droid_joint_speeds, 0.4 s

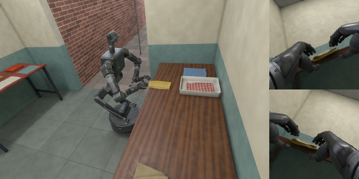R joints 44 35 -112 108 -83 -86 127, 380 -39 1, 86 40 -32, 35 0 94, 47, tips 15 16 124, 21 78 125, 4 78 125, -13 79 122, -28 81 109. L joints 30 41 -94 109 -92 -74 128, 381 58 1, 86 -40 -32, -35 0 -94, 47, tips 15 -16 124, 21 -78 125, 4 -78 125, -12 -79 121, -28 -81 110. Torso joints 252. Base. Camera 818 -1388 986, -33 75 -58, 94 31 -13

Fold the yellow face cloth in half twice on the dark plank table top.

[0.15, -0.03, 0.06, -0.11, 0.16, 0.11, 0.10, 0.51, 0.000, 0.000, 0.000, 0.000, 0.000, 0.000, 0.000, 0.000, 0.000, 0.000, 0.000, 0.000, 0.000, 0.000, 0.000, 0.13, -0.05, 0.10, -0.13, 0.11, 0.12, 0.09, 0.51, 0.000, 0.000, 0.000, 0.000, 0.000, 0.000, 0.000, 0.000, 0.000, 0.000, 0.000, 0.000, 0.000, 0.000, 0.000, 0.001, 0.000, 0.000, 0.000]
